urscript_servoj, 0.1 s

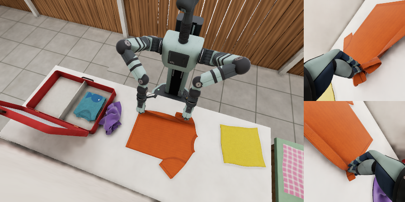R joints 125 23 48 105 50 -2 -12, 506 -125 49, -25 1 -97, 97 3 -25, 0, tips 12 35 105, 18 44 106, 4 44 105, -11 38 102. L joints 137 30 47 122 54 7 -3, 480 157 102, -7 -1 -100, -100 -3 7, 0, tips 13 -31 104, 18 -40 105, 3 -38 105, -10 -38 103. Torso joints 634. Base. Camera 949 102 1082, -45 -17 -87, -34 94 0
servoj([2.1741, 0.3967, 0.8434, 1.8412, 0.8811, -0.0284, -0.2054]) # right
rq_move(255) # right
set_thumb([0.012, 0.035, 0.105]) # right
set_index([0.018, 0.044, 0.106]) # right
set_middle([0.004, 0.044, 0.105]) # right
set_ring([-0.011, 0.038, 0.102]) # right
servoj([2.3942, 0.5243, 0.8163, 2.1322, 0.9354, 0.1265, -0.0596]) # left
rq_move(255) # left
set_thumb([0.013, -0.031, 0.104]) # left
set_index([0.018, -0.040, 0.105]) # left
set_middle([0.003, -0.038, 0.105]) # left
set_ring([-0.010, -0.038, 0.103]) # left
set_torso([0.634])
set_base([0.000, 0.000, 0.0000])

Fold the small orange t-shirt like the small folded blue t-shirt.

servoj([2.1569, 0.3604, 0.8403, 1.7268, 0.8947, -0.1591, -0.2607]) # right
set_thumb([0.020, 0.079, 0.075]) # right
set_index([0.015, 0.018, 0.090]) # right
set_middle([0.004, 0.030, 0.097]) # right
set_ring([-0.010, 0.038, 0.102]) # right
servoj([2.3719, 0.4936, 0.8143, 1.9837, 0.9194, 0.0139, -0.1499]) # left
set_thumb([0.019, -0.070, 0.079]) # left
set_index([0.014, -0.015, 0.090]) # left
set_middle([0.005, -0.026, 0.097]) # left
set_ring([-0.010, -0.039, 0.102]) # left
